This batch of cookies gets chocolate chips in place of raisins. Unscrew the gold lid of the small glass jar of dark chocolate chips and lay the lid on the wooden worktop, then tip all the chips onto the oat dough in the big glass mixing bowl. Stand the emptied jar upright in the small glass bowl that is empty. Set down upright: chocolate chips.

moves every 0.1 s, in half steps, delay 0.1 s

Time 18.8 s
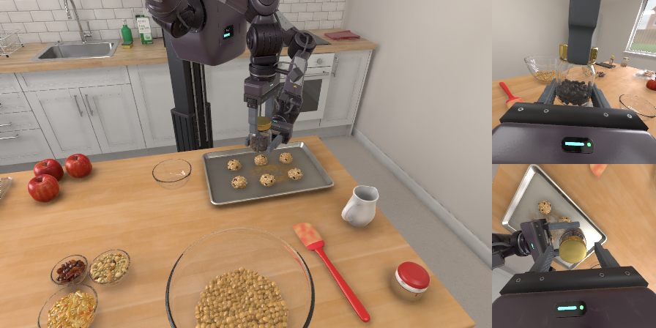C537 R510596420500600499450499413072e441494432 L507610416452500412412500548059e554576546

R499498503500500500460
R497498499500500500490
R496498502500500500490
R496498502498500501490
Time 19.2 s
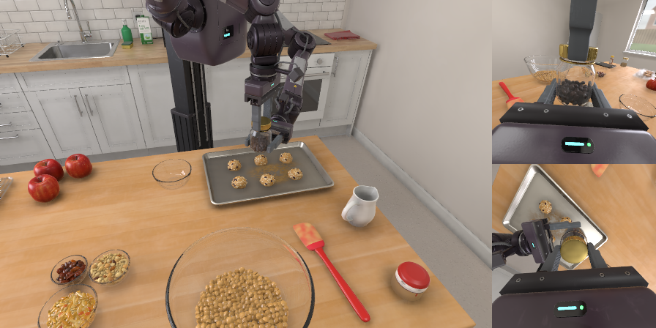C537 R510596420500600500451500413051e441494431 L507610416452501412412500548059e554576545

hold
hold
hold
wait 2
R496498502500490500500
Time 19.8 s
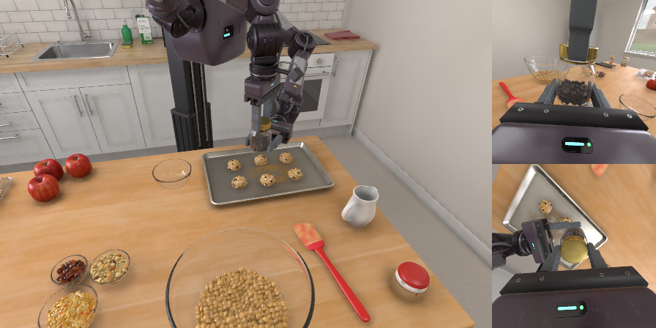C537 R510596420500600499451500413051e441494431 L507610416452501412412500548059e554576545

R496498502500476500500
R496498502498452501500e504508494
R497496504498426501500
R496498502498406501500e511494503
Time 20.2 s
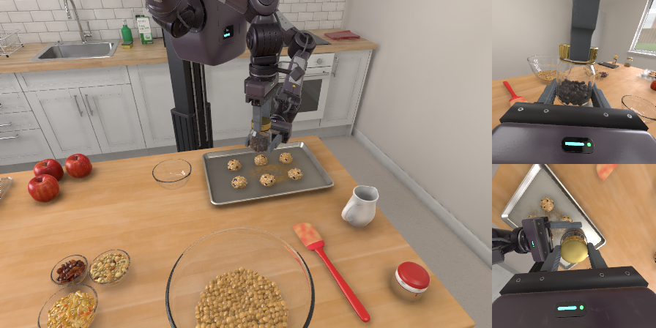C537 R510596420501600500464500407051e440495431 L508610416455501410410500545059e554577546

R496498502499394503500e508502498
R496496502498392501500
R496496500498396501500e507500501
R496496500496396502500e508502498
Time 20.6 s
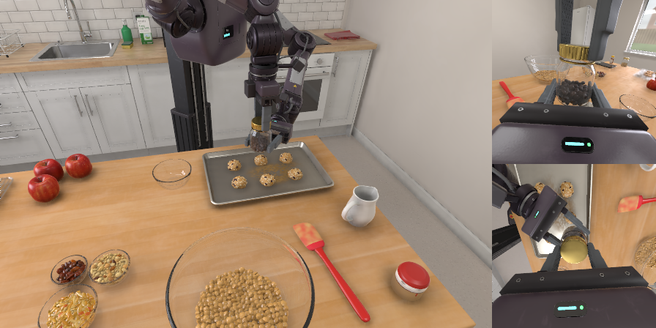C537 R510596420501600500537500407051e440495431 L507610416452501412412499548059e554576545

R496498500496396502500
R497498499498398501500e511500499
R497496499496398502500
R497498499496396502500e510502497
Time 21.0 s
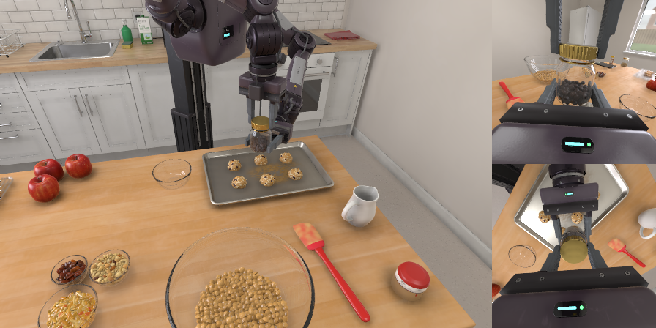C537 R510595420501600501592499461051e440495431 L507610416452501412412499548059e553576545

R497496499496396502500
R496498497496398502500e509500500
R497496499496398502500e505504497
R497496499496396500500
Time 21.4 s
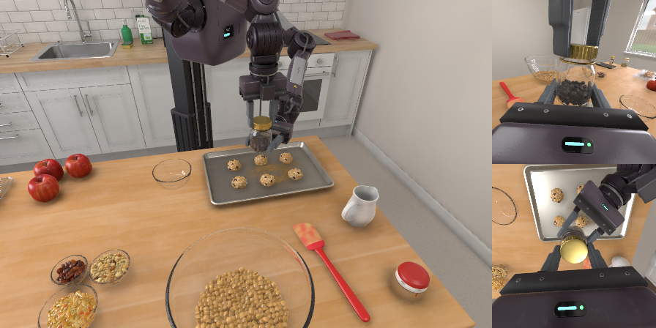C537 R510595420500600501593499537051e440495431 L508610416452500412412499548059e553576545

R497496499496396500500e507498501
R497496499496396500500
R499498498498396501500e508502498
R499496498498396501500
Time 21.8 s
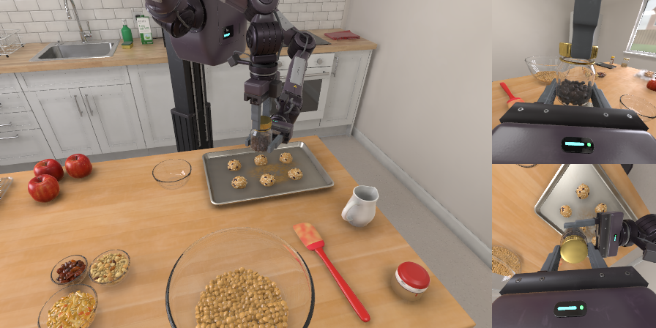C537 R510595420500600501539499592051e440494431 L508610416452500412412500548059e553576545

R499496498497398499500e506500499
R498496501497398499500e503504496
R498498501497396499500e507500501
R500496500497396499500e506502499
